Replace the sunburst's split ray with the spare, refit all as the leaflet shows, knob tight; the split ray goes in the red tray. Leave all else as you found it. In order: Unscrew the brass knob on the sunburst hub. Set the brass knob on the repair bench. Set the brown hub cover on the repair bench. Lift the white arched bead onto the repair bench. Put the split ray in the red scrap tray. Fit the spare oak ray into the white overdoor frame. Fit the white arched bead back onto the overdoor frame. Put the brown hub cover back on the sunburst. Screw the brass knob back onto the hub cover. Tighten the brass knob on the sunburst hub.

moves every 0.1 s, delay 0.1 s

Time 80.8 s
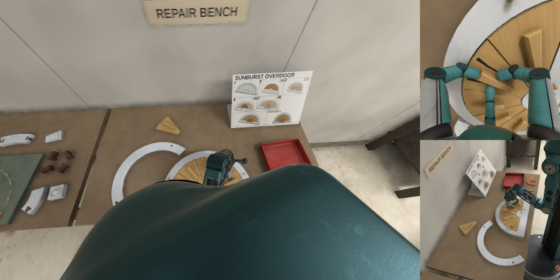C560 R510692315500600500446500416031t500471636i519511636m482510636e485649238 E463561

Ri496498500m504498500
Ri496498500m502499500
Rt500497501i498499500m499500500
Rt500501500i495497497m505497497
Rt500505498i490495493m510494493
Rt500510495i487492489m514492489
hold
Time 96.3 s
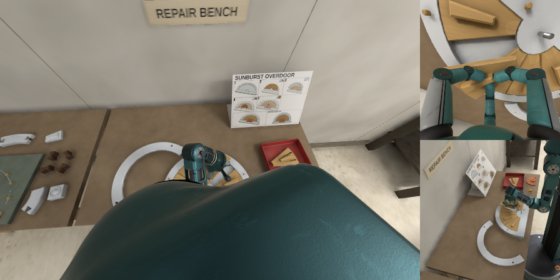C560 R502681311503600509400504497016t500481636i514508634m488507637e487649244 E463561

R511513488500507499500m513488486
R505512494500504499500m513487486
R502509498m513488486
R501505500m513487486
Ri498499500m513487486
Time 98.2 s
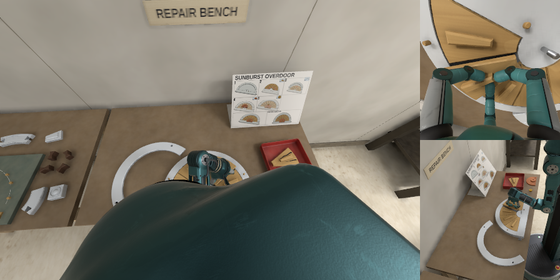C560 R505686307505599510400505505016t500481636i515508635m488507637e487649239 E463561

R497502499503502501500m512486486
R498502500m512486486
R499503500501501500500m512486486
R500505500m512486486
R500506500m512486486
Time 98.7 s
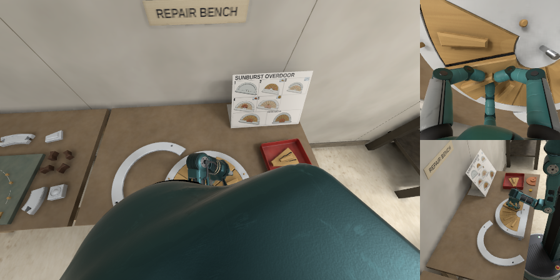C560 R504688307504599514400503508016t500481636i515508635m488507637e487649237 E463561

R500506499m512486486
R500506499m512486486
R500506500m512486486
R500504500m512486486
R500503500m512486486
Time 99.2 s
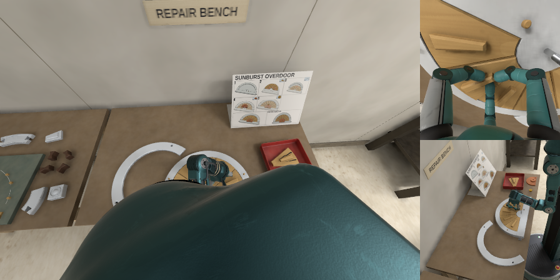C560 R504691307504599514400503508016t500481636i515508635m488507637e487649236 E463561

Rm512486486
Rm512486486
Ri500500501m512486486
Rm512486486
Rm512486486
Rm512486486
Rm512486486
Rm512486486
Rm512486486
Rm512486486
Rm512486486
Rt500508494m510491490
Rt500503498m503496497
Rt500499500i501500500m499500500
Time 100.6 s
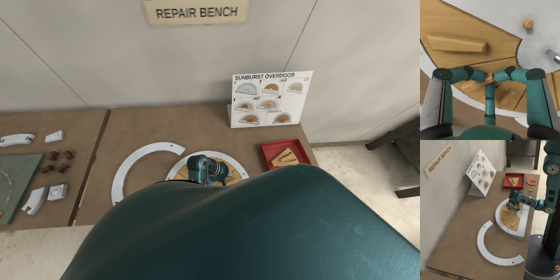C560 R504692307504599513400503508016t500481636i515508635m488507637e487649236 E463561

R500500500t500498500i501501500m499501500
Rt500498500i502501500m498501500
Rt500497500i503502500m497502500
Rt500495500i506503501m494504500
Rt500494500i508505501m491505500
Rt500496500i509505502
Ri509505502m495503500
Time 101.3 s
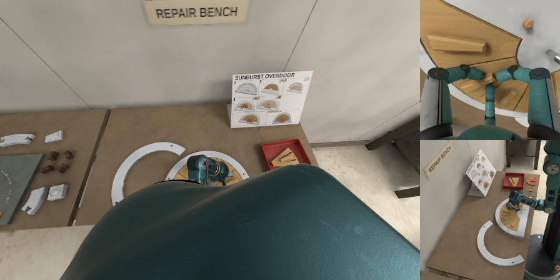C560 R504692307504599514400503508032t500474636i520512634m480511637e487649236 E463561

Ri507504503
Ri506504503
hold
Ri505503504
Ri505503504
hold
Ri505503504
hold
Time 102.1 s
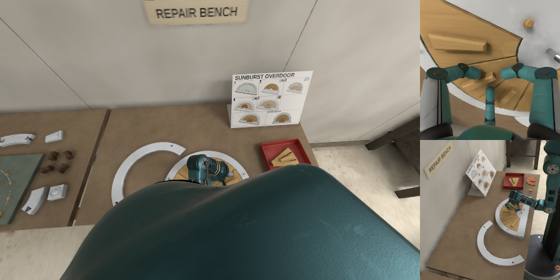C560 R504691307504599514400503508039t500473636i525514635m477513637e487649237 E463561

R499498499
R499494499i505503504
R497488500500498500500i503502503
R493482502500497500500i497498499
R483480505500494500500i494497498
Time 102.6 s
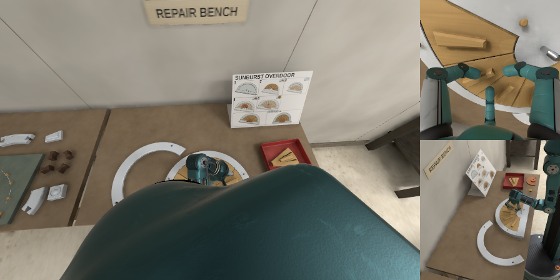C560 R502686307504599514400503506042t500473636i529517639m477513637e487649238 E463561

R473482508499490500500i494497497
R463488511498487500500
R457494512498485501500
R452498513498483501500
R449499514498482501500
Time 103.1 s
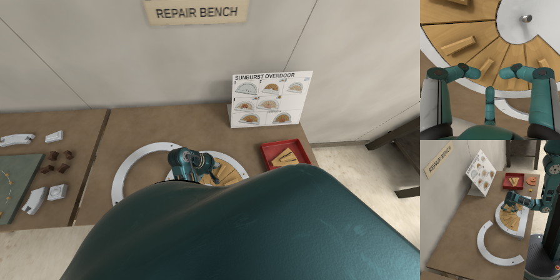C560 R483681313501599512402503482037t500473636i523513637m477513637e486649246 E463561

R449500514498481501500
R452500514498482501500
R457500512498484500500
R463500510499487500500
R473500508499490501500
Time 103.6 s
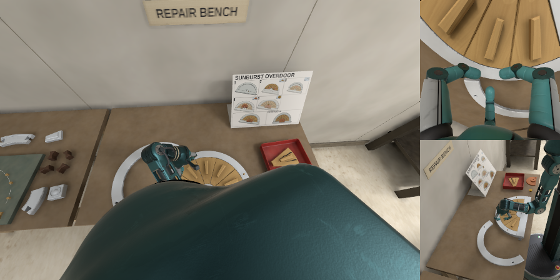C560 R458681320499600508412503453037t500473636i523513636m477513637e478648256 E463561

R483500505499494501500
R492500502500497501500
hold
R500500500
hold
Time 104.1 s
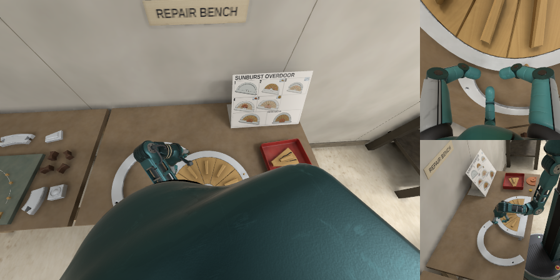C560 R453681321497600507415502448037t500473636i523513636m477513637e476648258 E463561

Rt500500501
Rt500494507i506503506m494503506
Rt500478514i521512515m479512515
Rt500460516i533519516m467519516
Rt500453508i538522509m462522509
Rt500466501i530517501m470517501
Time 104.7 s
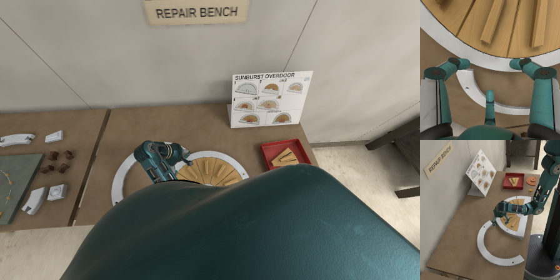C560 R453681321497600507415502448114t500433654i556532654m444532654e477648258 E463561

Rt500483498
hold
hold
hold
hold
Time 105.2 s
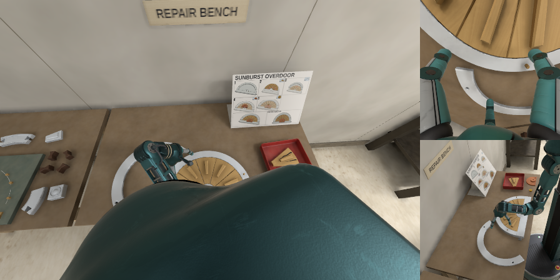C560 R453681321497600507415502448148t500416652i572542652m428542653e477648258 E463561

R493500502500498500500t500507500i496498500m503498500
R485500504500495500500t500513500i491495500m508495500
R474500508499490499500t500512500i490494500m510494500
R463500511499487499500t500508500i490494500m509495500
R453500513498483499500t500505500i490494500m509495500
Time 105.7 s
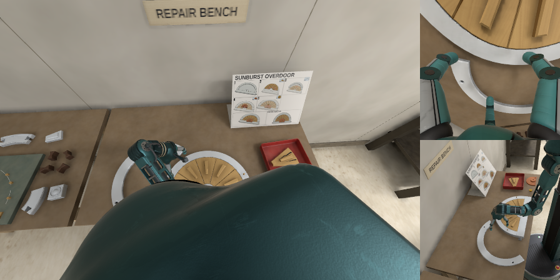C560 R443681324497600506422502437125t500430653i561535653m438536653e471646263 E463561

R447500515498481499500t500504500i490494500m509495500
R442499516499479499500t500505500i490494500m509495500
R440499517499479500500t500507500i490494500m509495500
R441500516499479500500t500508500i490494500m510494500
R444501515499480499500t500508500i496498500m509495500
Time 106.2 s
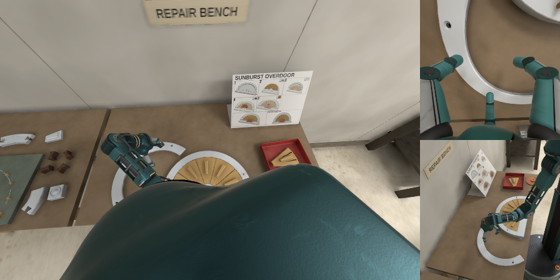C560 R413681333499600502451501413096t500439653i546526653m452528653e453637274 E463561

R450505514499482499500t500508500i496498500m504498500
R458508512499485500500t500508500m503498500
R470509509500489500500t500497500
R480508506501493501500t500503500i491495499m509495499
R491505503501497501500i499500500m501499500
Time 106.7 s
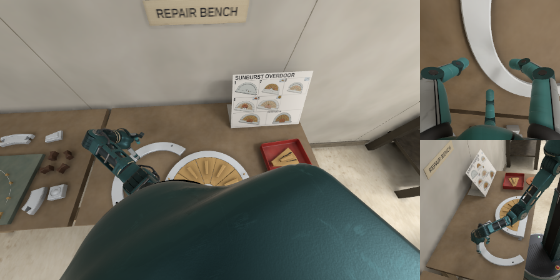C560 R393685338501600500474500403082t500445653i540523652m459524653e440626281 E463561

hold
Rt500503500
R501500500500500500500
hold
R500500500
hold
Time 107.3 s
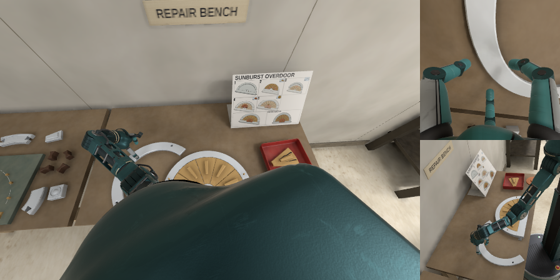C560 R392685338500600500475500403079t500451653i541524653m459524653e440626281 E463561

hold
R500501500
R500503500
R501507500
R501509500
R501511499
R500512499
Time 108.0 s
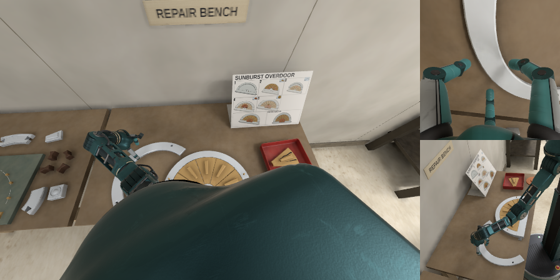C560 R392688338500600500475500403079t500451653i541524653m459524653e440626281 E463561

R500513499
R500511500t500503500i498499500m503499500
R500508500t500505500i496497500m504497500
R500506501t500505500
Rt500505500i496497500m505497500
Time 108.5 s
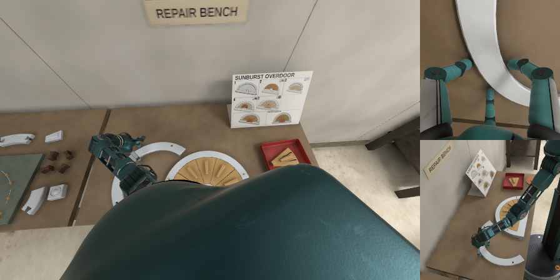C560 R392694338500600500475500403073t500455653i539522653m461522653e439625281 E463561

R500501500t500506500i496497500m505497500
Rt500506500i495497500
Rt500506500i500500499m505497500
Rt500501500m501499500
Rt500506498i491495498m508495498
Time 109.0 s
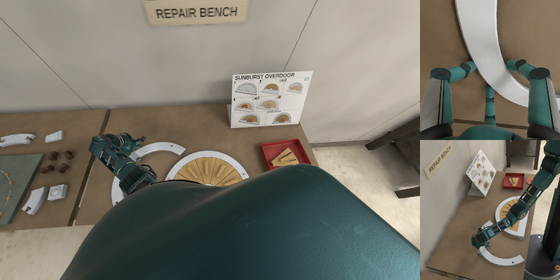C560 R392694338500600500475500403063t500462653i537522652m466519653e439625281 E463561

Rt500512496i481489495m515491495
Rt500517494i476486492m521488492
Rt500515495i476486492m519490493
Rt500512496i477487493m517491494
Rm516492494
Rm516493494
Rm516493495
Rm516494495
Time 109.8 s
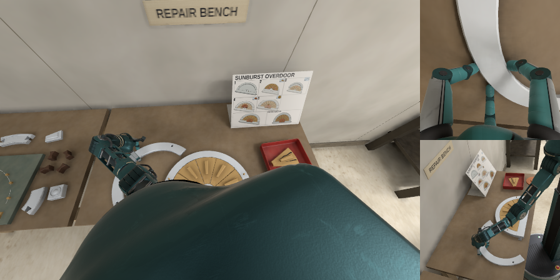C560 R392694338500600500475500403055t500468651i537521652m472516651e439625281 E463561

Rm516494495
R500497500m516495494
R500494500m516495494
R500488500m516495494
R501484500m516496495
R504480500499501500500t501509498m515497496
R508478500499502500500t501508498i475485492m515498496
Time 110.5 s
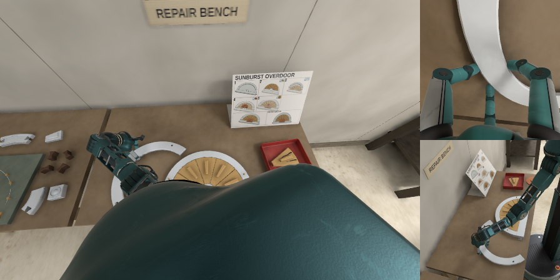C560 R393689338500600500475500403053t500469650i538522653m474515650e441626280 E463561

R514477501500503500500t501508498m515499496
R520478500499505499500t501508498m515500496
R525481500499506499500t501508498m515500496
R529484500499507499500t501507498i475485491m514501496
R535490500499508499500t501507497i475485491m514501496
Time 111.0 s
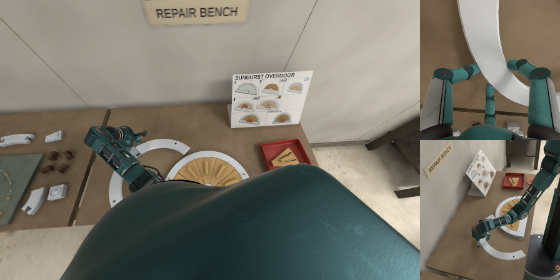C560 R402678338500600500467500406053t500470651i538522653m474515650e447631279 E463561

R538494500498509499500t501507497i475485491m514502496
R542498501498510499500t501507498i475485491m514502496
R544499501498511499500t501507498i475485491m514502496
R546500500499511499500t501506498i475485491m514503496
R548499500499511500500t501507498i475485491m514503497
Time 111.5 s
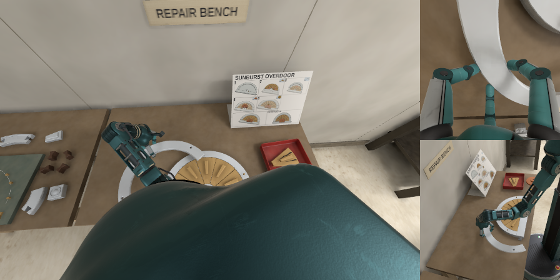C560 R424676338500600498450498413053t500469651i538522653m474515650e459638277 E463561

R549500500498512500500t501507498i475484491m514503497
R550500500498512499500t501506498i475484491m514503497
R551500500498512499500t501506498i475484491m514503497
R551499500498512499500t501507499i475484491m514503497
R550499501498512499500t501507499i475484491m514503497
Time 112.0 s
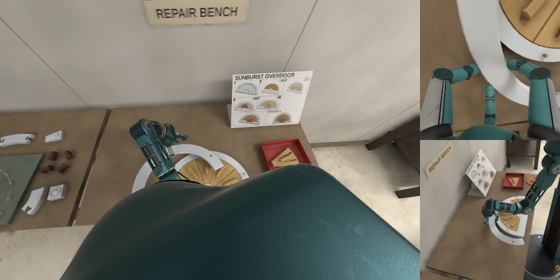C560 R451676338499600497432497427053t500469651i538522653m474515650e471643274 E463561

R548500500499512499500t501507498i475484491m514503497
R546500500499511499500t501507498i475484491m514503497
R544499500499511499500t501507498i475484491m514503497
R542499500499510500500t501507498i475484491m514503497
R539501500498509500500t501507498i475484491m514503497
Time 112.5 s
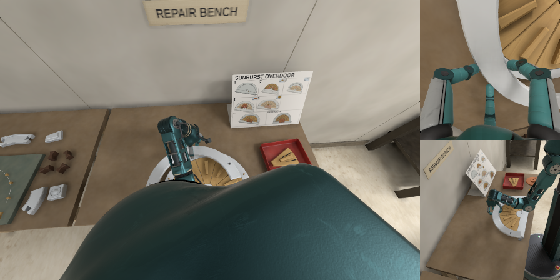C560 R476676338498600495418496443053t500469651i538522653m474515650e480644272 E463561

R535504500498508500500t501507498i475484491m514503497
R530507501499507499500t501507498i475484491m514503497
R525510500499506499500t501507498i475484491m514504497
R520511500499505500500t501507498i475484491m514504497
R514510500500504500500t501507497i475484490m514504497
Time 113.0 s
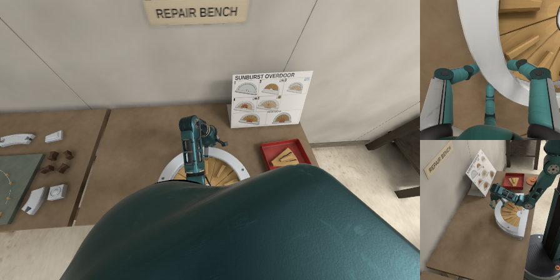C560 R493680338497600494411495454053t500469651i538522653m474515650e484645272 E463561

R508507500t501507498i475484490m514504497
R504504500t501507498i475484490m514504497
Rt501507498i475484490m514504497
R500499499499500500500t501507498i475484490m514504497
Rt501507498i475484490m514504497
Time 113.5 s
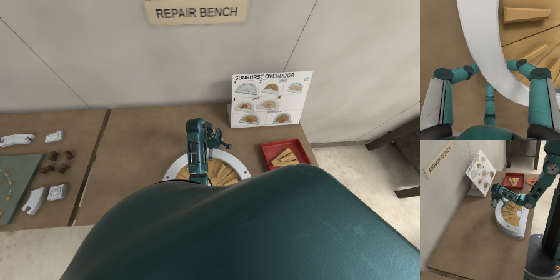C560 R496683338497600494410495457053t500469651i538522653m474515650e485645271 E463561

R500499500t501507498i475484490m514504497
Rt501507498i475484490m514504497
Rt501507498i475484490m513504497
Rt501507498i475484490m513504497
Rt501507498i475484490m513504497
Rt501507498i475484490m513504497
Rt501507498i475484490m513504497
Rt501507498i475484490m513504497
Rt501507498i475484490m513504497
R499500500499501499500t501507498i475484490m513504497
R499502500t501507498i475484490m513504497
R499502500500501498500t501507498i475484490m513504497
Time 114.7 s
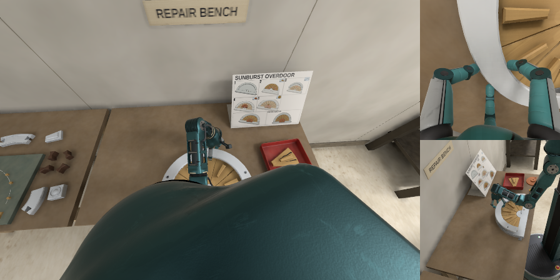C560 R496683338498600494410496457054t500469651i538522653m473515650e485645272 E463561

R500502500t501507498i475484490m513504497
R500503500500500499500t501507498i475484490m513504497
R500505500t501507498i475484490m513504497
R500505500t501507498i475484490m513504497
R500505500t501507498i475484490m513504497
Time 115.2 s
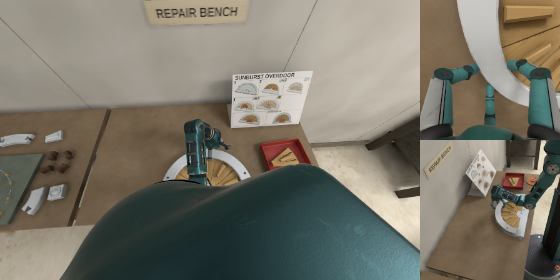C560 R496685338500600494409498458053t500469651i538522653m473515650e485645271 E463561

R500505500t501507498i475484490m513504497
R500505499t501507497i475484490m513504497
R500504500t501507497i475484490m513504497
R500503500t501507498i475484491m513504498
Rt501507498i475484490m513504497
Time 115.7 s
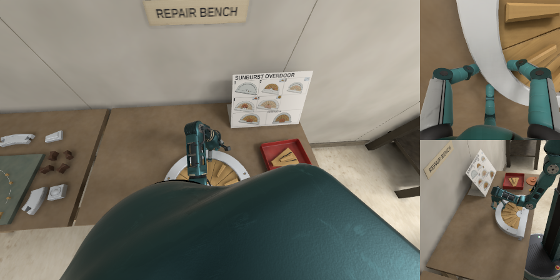C560 R496688338500600494409498458053t500469651i538522653m474515650e485646270 E463561

Rt501507498i475484490m513504497
Rt501507498i475484490m513504497
Rt501507498i475484490m513504497
Rt501507498i475484490m513504497
Rt501507498i475484490m513504497
Rt501507498i475484490m513504497
Rt501507498i475484490m513504497
Rt501507498i475484490m513504497
Rt501507498i475484490m513504497
Rt501507498i475484490m513504497
R500500500t501505499i481487494m508499499
Rt500502500i493496499m503501500
Rt500499500i501500500m499500500
Rt500499500m499501500
Rt500498500i501500500m498501500
Rt500497500i501501500m498501500
Rt500491500i504502499m493504500
Rt500487501i506503500m488507501
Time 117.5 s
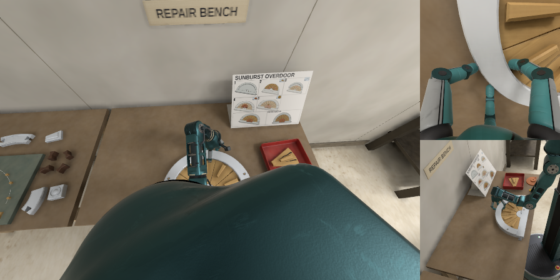C560 R496688338500600494409498458063t500464651i542524653m470517651e485645270 E463561

Rt500490501i503502500m490506501
Ri501500500
Ri497499500m498501501
Ri496498500
Ri496498500
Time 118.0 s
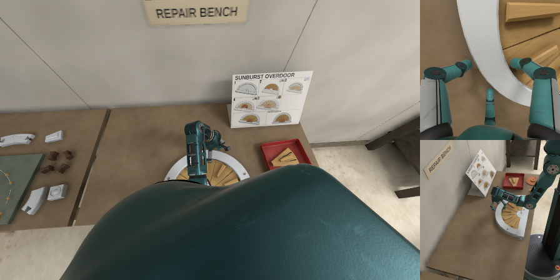C560 R496688338500600494409498458078t500454652i543525653m460523652e485645270 E463561

Ri497498500
hold
hold
R500496500e500496499
R500489500e500489499
R500481500e500482500
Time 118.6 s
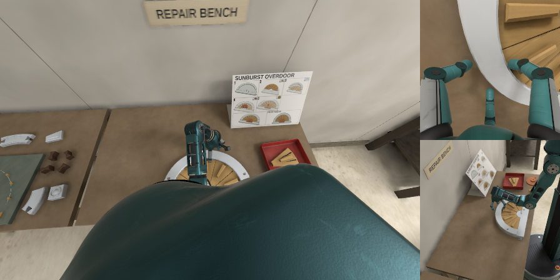C560 R496688338500600494409498458076t500454652i540523653m460523653e485645270 E463561

R500475500e500479501
R500474500e500479501
R500478500e500480500
R500481500e500480499
R500481500e500479499
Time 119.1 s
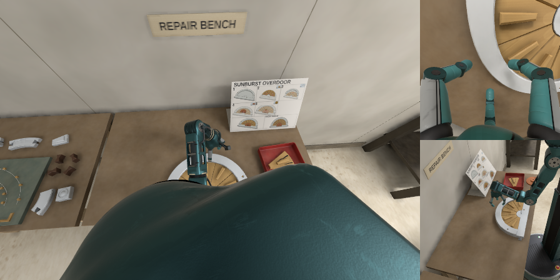C560 R496686338500600494409498458076t500454652i540523653m460523653e485645271 E463561

R500479500e500479499
R500478500e500479500
R500481500e500479499
R500487500e500481498
hold
